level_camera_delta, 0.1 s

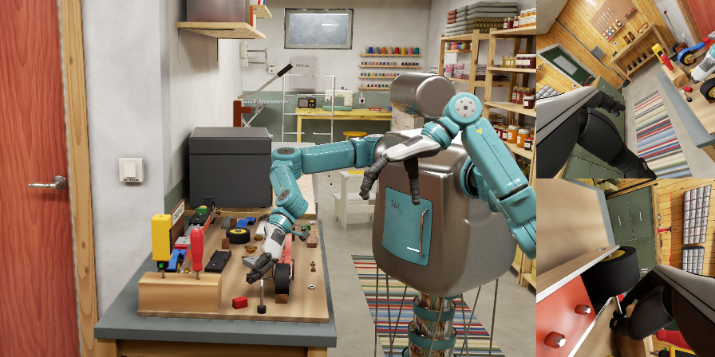R -32 544 1347, -60 80 -2, 4 0 -100, 9, tips 16 29 124, 16 61 125, 6 45 62. L 258 277 1135, -17 98 -4, 96 17 22, 96, tips 15 12 123, 21 -106 124, 4 -106 125. Base. Camera 1495, 0 21 98, 100 -1 0

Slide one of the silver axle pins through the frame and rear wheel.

R502498497500500500491t501508498i501493498m500500500 L500500500 B500500500
